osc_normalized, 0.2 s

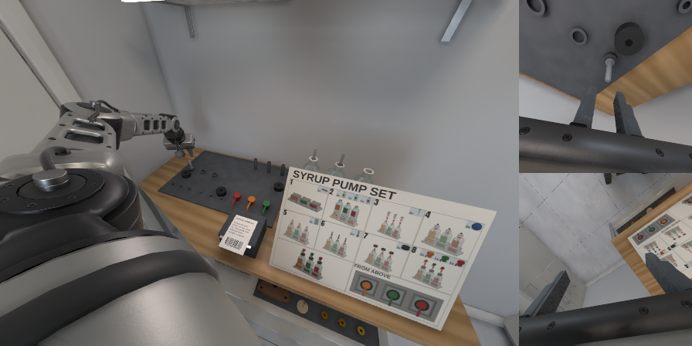R 371 -284 432, 0 0 -100, 0 100 0, 110. L 349 772 101, 27 34 -90, -78 63 0, 26. Base. Head 44 40. Camera 101 60 544, 55 54 -64, 70 -71 0

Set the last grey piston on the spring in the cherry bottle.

[0.000, 0.000, 0.000, 0.000, 0.000, 0.000, -1.00, 0.000, 0.001, -0.056, 0.000, 0.000, 0.000, 0.53, 0.000, 0.000, 0.000, 0.000, 0.000]
